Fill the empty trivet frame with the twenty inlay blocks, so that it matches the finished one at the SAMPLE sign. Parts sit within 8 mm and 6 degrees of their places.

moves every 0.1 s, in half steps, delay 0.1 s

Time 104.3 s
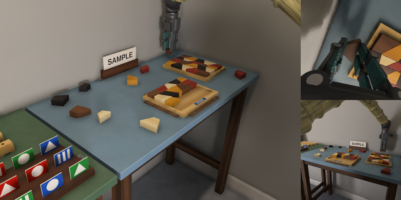C530 R528617597501600500590499457027e577507501

R505490399499426498500
R507498398499424498500
R507498398498424499500
R506498396498424499500
R506498396498424499500
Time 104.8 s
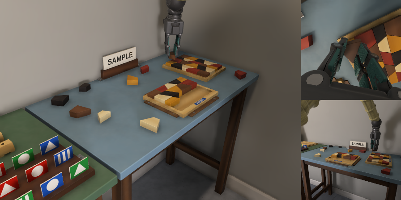C530 R529615571501600501597499524027e587488491

R506498396498422501500
R507498398500424500500
R507498398500424500500
R506498396499424498500
R506498396498424499500
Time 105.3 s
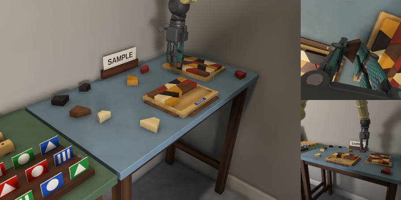C530 R531615543501600501556499583027e599476485

R507498398498424499500
R507498398498424501500
R507500398498424501500
R507504398499424498500
R507506400500424500500e526496509
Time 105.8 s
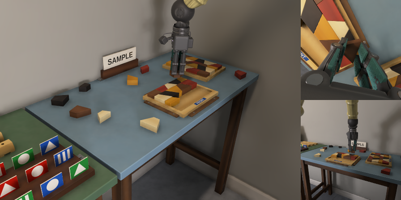C530 R532615515501600501486499599027e609471484

R506510405498428501500
R507512415498436501500
R506512432498450499500
R502510449499464498500
R500506471500478500500
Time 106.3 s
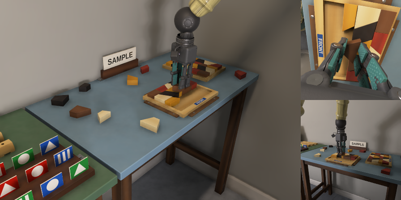C530 R533618491501600501430500572027e613470485

R500502485498490501500
R501500496
hold
R500500500500500500500
hold
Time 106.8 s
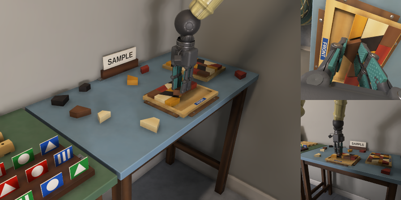C530 R533619487501600500423501564027e612470485

hold
hold
R500500500
hold
R501500502
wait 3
R501502498
R502506499
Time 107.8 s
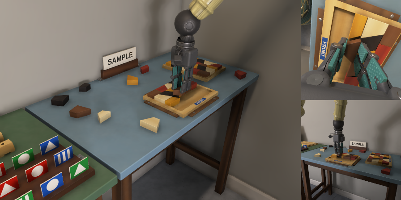C530 R533619488501600500423501564027e612471486

R500508500
R500510500
R500510500
R500510500
R499510498
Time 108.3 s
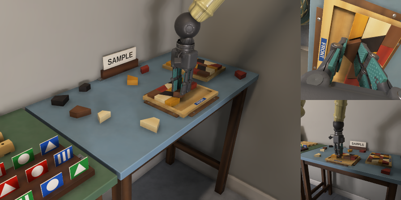C530 R534621488501600500423501564027e611471486

R499510498
R500510500
R500508500
R498506499
R495504495
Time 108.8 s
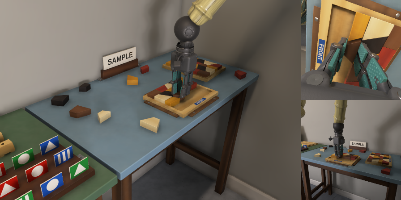C530 R534624488501600500423501564027e609472486

R493502496
R493500498
R498500499500500500510
R498500499501500502507
hold
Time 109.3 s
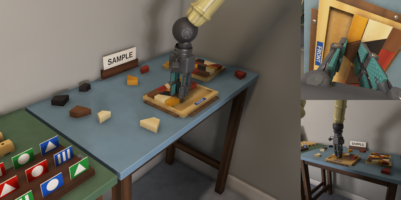C530 R532625487501600500423501564028e607473486

hold
hold
hold
R502490499
R501480502500500500506
R495466512
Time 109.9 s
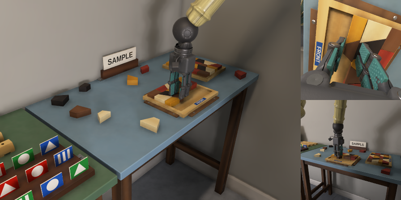C530 R532624487500600500423500564034e608472486

R485460527
R469464559
R454476588
R445490607
R443496614
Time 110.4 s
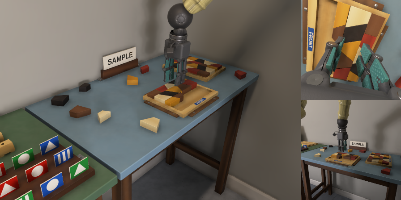C530 R526615499500600500423500564040e612475491

R441498616e478556554
R439500617e470558550
R439508617502502499500e464562543
R441512616e459564539
R444516609
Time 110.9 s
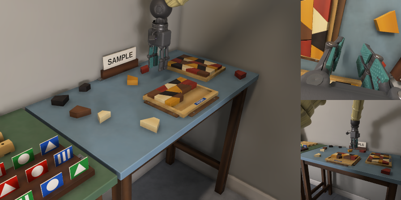C530 R510615531501600500423501564040e606490506

R449518598
R459518576
R470514556
R482508532
R491504513
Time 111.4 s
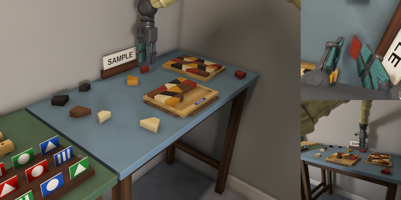C530 R499620556502600500424502565040e596506513

R496500501
hold
hold
hold
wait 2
R499496498
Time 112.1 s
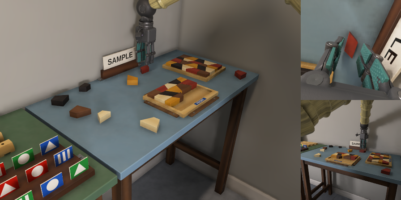C530 R498621558501600501424501565040e594507514

hold
R499498498
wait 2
R499508498
R502518499
R502526499
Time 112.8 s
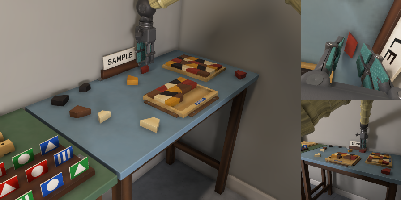C530 R497621558501600501424500565040e594507514

R500526500
R499520498
R499514498
hold
R500502500
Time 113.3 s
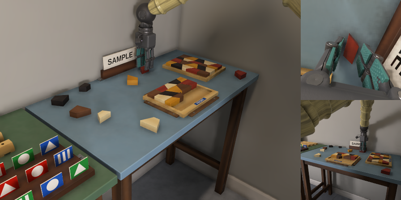C530 R497627558501600500424501565040e593510514

R499500498500500500480
R501500498
hold
hold
hold
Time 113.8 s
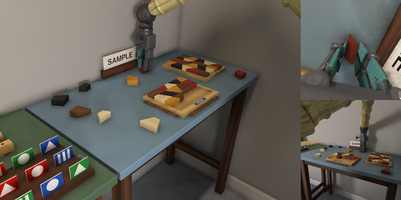C530 R498628558501600500424501565027e592510514

R499500498500500500492
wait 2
R500488500
R501476498
R507458488
R517448472
R537454446
R557468422
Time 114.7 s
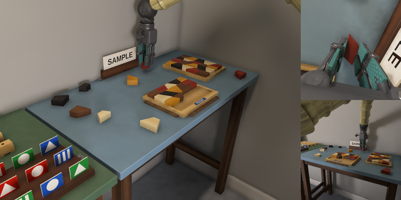C530 R499620555501600501424500565027e596505513

R567482404e561436479
R571492399e558440476
R573498396
R572500395498498499500
R572502395
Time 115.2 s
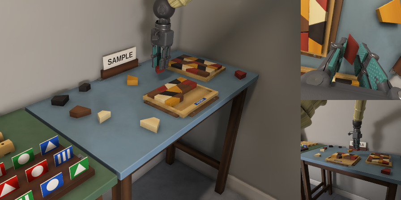C530 R516616530500600501424500565027e611487505

R573506396
R570508403499500498500
R562510412
R550510428
R535508448
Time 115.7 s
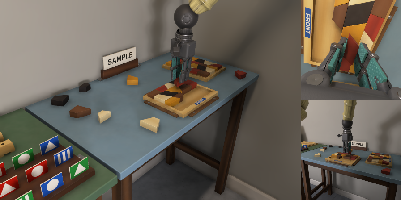C530 R535617503500600501423500564027e619474493

R519504472
R509502487
R503500495
hold
hold
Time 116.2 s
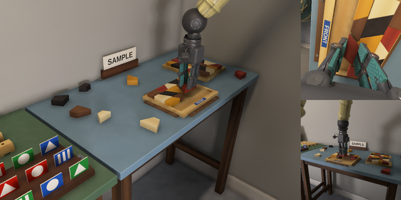C530 R540619496501600500423500564027e620471489

R499502498
R499506498
R499508498
R499510498
R500510500e496506507
R500510500
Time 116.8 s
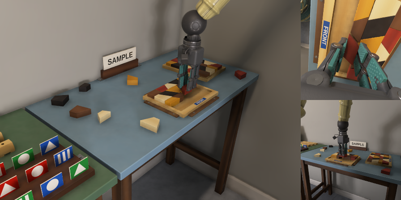C530 R540620495501600500423501564027e618471490

R500510500
R499508498
R499508498
R502510499
R500508500
